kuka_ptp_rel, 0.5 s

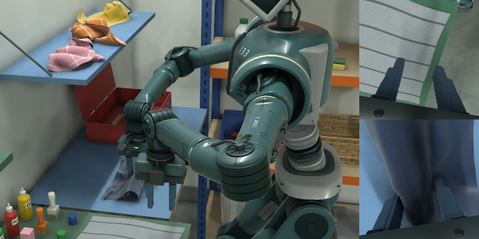R joints 72 9 -97 86 -108 80 -8, 415 27 15, 0 0 -100, 100 -4 0, 41. L joints 60 87 -71 139 -100 84 -37, 282 312 123, 1 0 -100, -100 0 -1, 40. Torso joints 384. Base. Camera 58 1268 799, 17 -89 -42, -98 -19 0

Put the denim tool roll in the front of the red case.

R: PTP_REL {A1 0.02, A2 0.00, A3 0.03, A4 -0.01, A5 0.05, A6 0.02, A7 -0.05}
R: GRIP(29.4)
